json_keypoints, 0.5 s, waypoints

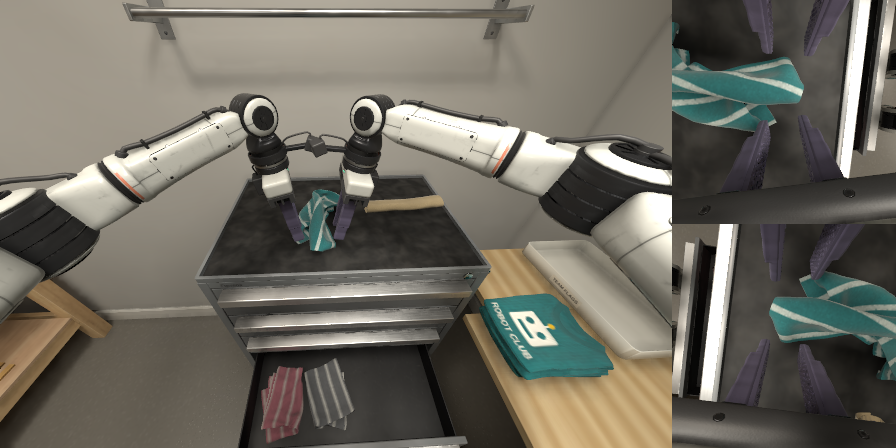R 563 -33 1027, 4 21 -98, 100 0 4, 35. L 562 68 1027, 3 -16 -99, -98 -20 0, 36. Base. Head -3 40. Camera 155 -4 1381, 77 -4 -64, -5 -100 0
{"right": {"points": [558.2, -58.4, 1144.2, 535.1, -33.3, 1025.8, 590.5, -33.3, 1028.0]}, "left": {"points": [558.5, 86.7, 1145.8, 534.9, 62.2, 1027.4, 589.7, 73.6, 1027.3]}, "base": [0.0, 0.0, 0.000], "head": [-0.052, 0.697]}

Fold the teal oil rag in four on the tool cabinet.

{"right": {"points": [567.3, -23.4, 1108.5, 537.2, -18.7, 989.2, 590.9, -5.1, 989.0]}, "left": {"points": [557.2, 105.2, 1145.0, 534.8, 76.3, 1027.3, 589.5, 88.3, 1027.3]}, "base": [-0.3, 0.0, 0.000]}
